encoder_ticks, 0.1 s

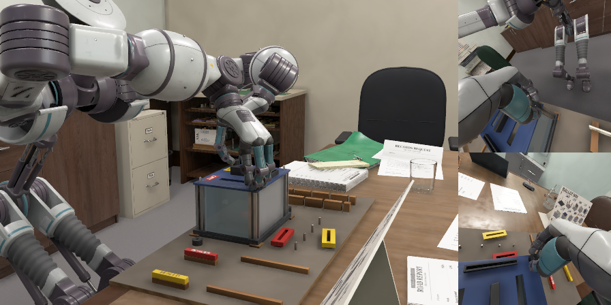R joints 148 38 -109 117 69 -91 113, 725 -113 914, 0 2 -100, 82 -57 -1, 15, tips 20 40 153, 33 75 154, 9 75 154. L joints 133 45 -92 109 131 -80 -76, 589 79 915, 1 -1 -100, 72 69 0, 14, tips 22 -40 153, 34 -75 154, 9 -75 154. Torso joints 275. Base. Camera 1177 -1154 1223, -43 88 -21, 90 44 -1
3737,2480,810,3383,2837,1012,3339,15,20,40,153,33,75,154,9,75,154,3565,2564,1001,3294,3537,1143,1188,14,22,-40,153,34,-75,154,9,-75,154,275,0,0,2048

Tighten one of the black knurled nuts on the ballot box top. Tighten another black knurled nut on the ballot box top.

3735,2438,811,3348,2889,925,3469,0,22,49,150,33,70,153,9,71,153,3564,2519,1004,3261,3553,1047,1076,0,20,-48,150,33,-71,153,9,-70,153,275,0,0,2048
